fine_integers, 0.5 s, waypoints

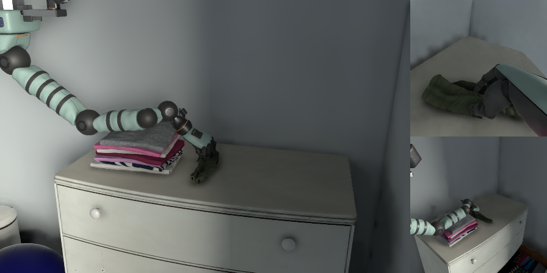R 738 100 874, 4 37 -93, 100 -9 1, 13, tips 15 25 125, 22 64 126, 5 44 74, -11 40 66, -27 37 60. Base. Camera 1130 -1313 1447, -26 91 -32, 96 27 1
73823,10009,87360,-21080,-19351,-4195,1321,1529,2541,12473,2192,6372,12608,500,4352,7419,-1129,3996,6619,-2701,3749,5981,0,0,0

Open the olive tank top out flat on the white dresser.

73903,9958,87600,-21077,-19361,-4202,0,1636,3997,12159,2069,4821,12189,500,4352,7119,-1129,3996,6319,-2701,3749,5681,-16,-29,0
